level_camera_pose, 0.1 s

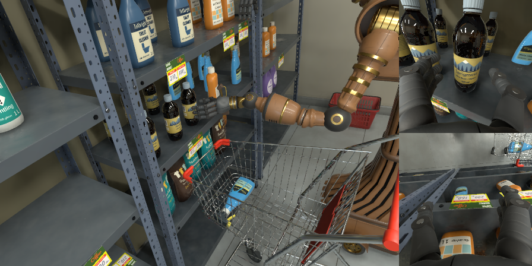R 230 241 1480, 0 100 0, -53 0 -85, 126, tips 0 -75 145, 23 74 147, 0 74 147, -23 74 147. L -72 545 1113, -97 10 21, 21 1 98, 94, tips 0 57 145, 23 -55 146, 0 -55 147, -23 -54 147. Camera 1547, -7 52 85, 99 13 0
R557560620500600500447500415126t500500500i500500500m500500500r500500500 L482636528403510521521501598094t500500500i500500500m500500500r500500500

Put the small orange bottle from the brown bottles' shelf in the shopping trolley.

L490636528403509521521501598095i500499500m500499500r500499500
